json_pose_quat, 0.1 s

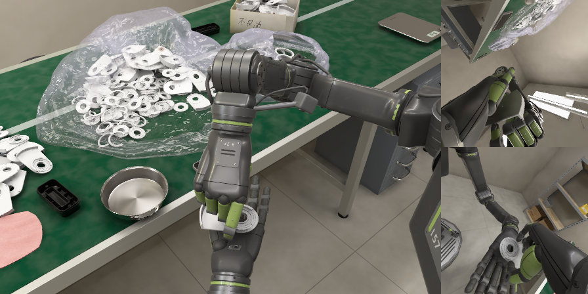R 407 -47 221, 1 2 -100, 6 100 2, 32, tips 16 15 108, 16 79 109, 6 45 63, -10 43 56, -22 42 51. L 424 -81 258, 11 -47 88, 15 88 45, 28, tips 56 -104 74, 27 -141 101, 5 -153 102, -17 -144 97, -40 -123 85. Camera 381 359 725, 8 -75 -66, -99 -11 0
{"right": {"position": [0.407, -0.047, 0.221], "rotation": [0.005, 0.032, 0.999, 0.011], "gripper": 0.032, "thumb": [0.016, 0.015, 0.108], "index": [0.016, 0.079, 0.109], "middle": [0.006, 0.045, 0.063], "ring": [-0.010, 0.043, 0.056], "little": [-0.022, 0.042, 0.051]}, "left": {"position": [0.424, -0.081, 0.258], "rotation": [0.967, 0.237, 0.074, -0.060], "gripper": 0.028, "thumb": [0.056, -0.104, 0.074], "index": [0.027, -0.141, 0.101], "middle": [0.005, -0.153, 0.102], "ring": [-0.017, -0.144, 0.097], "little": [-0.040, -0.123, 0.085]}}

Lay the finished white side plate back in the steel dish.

{"right": {"position": [0.413, -0.052, 0.232], "rotation": [0.013, 0.049, 0.999, 0.017], "gripper": 0.016, "thumb": [0.016, 0.022, 0.107], "index": [0.017, 0.072, 0.108], "ring": [-0.010, 0.044, 0.055]}, "left": {"thumb": [0.056, -0.105, 0.074], "index": [0.026, -0.143, 0.097], "little": [-0.039, -0.123, 0.085]}}
